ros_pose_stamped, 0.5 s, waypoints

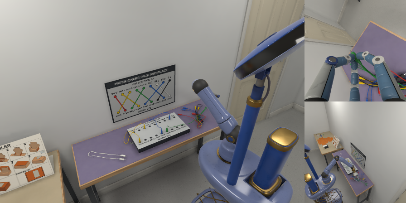R 483 -365 177, -9 -73 -68, 9 67 -73, 7, tips 0 -9 144, 12 5 146, -12 4 146. Base. Camera -356 830 1157, 69 -45 -57, -58 -81 -6
pose: {position: {x: 0.4835, y: -0.3650, z: 0.1774}, orientation: {x: -0.059, y: -0.915, z: 0.399, w: 0.024}}
gripper: {position: 0.0073}
thumb: {thumb_x: 0.0000, thumb_y: -0.0091, thumb_z: 0.1442}
index: {index_x: 0.0122, index_y: 0.0046, index_z: 0.1457}
middle: {middle_x: -0.0121, middle_y: 0.0043, middle_z: 0.1458}
base: {forward: 0.0000, left: 0.0000, turn_left: 0.000}

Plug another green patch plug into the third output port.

pose: {position: {x: 0.4830, y: -0.3654, z: 0.1771}, orientation: {x: -0.059, y: -0.915, z: 0.399, w: 0.024}}
gripper: {position: 0.0000}
thumb: {thumb_x: 0.0000, thumb_y: -0.0090, thumb_z: 0.1436}
index: {index_x: 0.0045, index_y: 0.0034, index_z: 0.1427}
middle: {middle_x: -0.0051, middle_y: 0.0028, middle_z: 0.1430}
base: {forward: 0.0088, left: 0.0341, turn_left: -0.001}
